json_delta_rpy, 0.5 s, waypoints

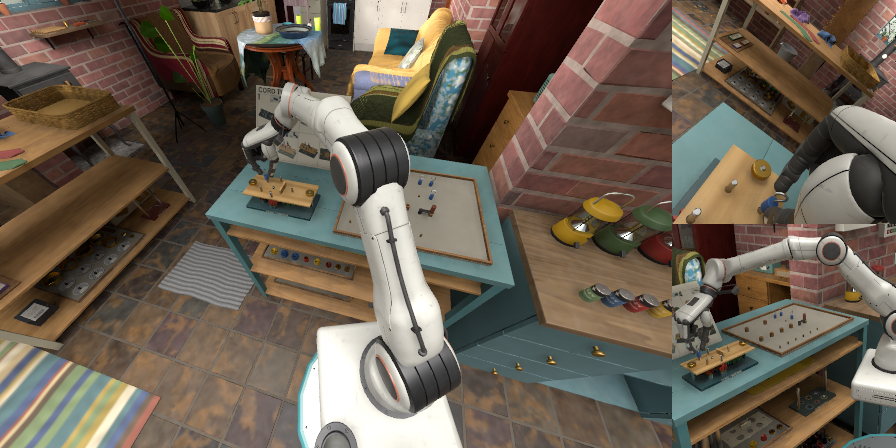R 709 344 120, 2 7 -100, 32 94 7, 7, tips 21 46 176, 22 86 178, 9 62 95, -14 59 84, -31 56 76. Base. Head -6 51. Camera 18 150 645, 62 -6 -78, -10 -100 0

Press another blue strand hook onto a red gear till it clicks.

{"arm": {"position": {"x": -0.1, "y": -0.9, "z": 9.9}, "grip": 0.04, "thumb": {"thumb_x": 0.1, "thumb_y": 0.5, "thumb_z": 0.0}, "index": {"index_x": -0.6, "index_y": 0.2, "index_z": 0.0}, "middle": {"middle_x": -0.6, "middle_y": 0.2, "middle_z": 7.8}, "ring": {"ring_x": 0.1, "ring_y": -1.1, "ring_z": 8.3}, "little": {"little_x": 0.8, "little_y": -0.2, "little_z": 6.3}}, "head": {"pan": -0.1, "tilt": 0.0}}
